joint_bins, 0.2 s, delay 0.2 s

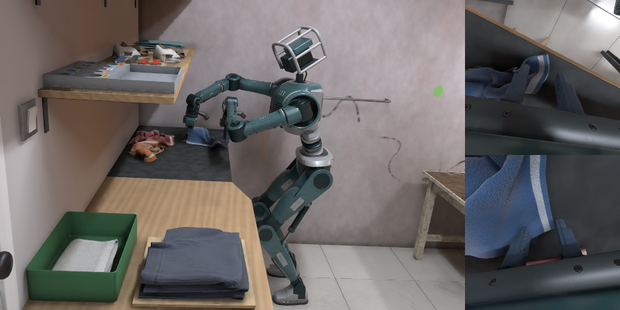R joints 97 18 -113 69 -83 77 -125, 573 -139 847, 6 -13 -99, 12 98 -12, 39. L joints 68 5 -75 101 66 -98 101, 376 -79 859, 7 -13 -99, -21 97 -14, 39. Torso joints 326. Base. Camera 477 2217 1516, -6 -95 -31, -100 4 6

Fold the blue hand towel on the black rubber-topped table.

125 125 127 124 127 127 127 91 124 126 127 123 126 129 138 83 128 128 128 128
